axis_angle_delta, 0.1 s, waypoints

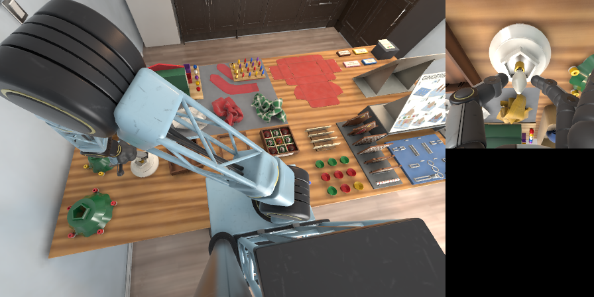R 384 583 880, 22 -2 -98, 9 100 0, 41, tips 0 -33 176, 30 123 159, 0 31 178, -30 124 157. Base. Camera 1 194 1655, 43 -7 -90, -15 -99 0

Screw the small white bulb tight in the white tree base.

position: 0.2 -0.1 0.1; rotation: -0.02 0.34 0.94 20.6; gripper: 4.1; thumb: 0.0 0.0 0.0; index: 0.0 0.3 -0.3; middle: 0.0 0.0 0.0; ring: 0.0 0.0 0.0
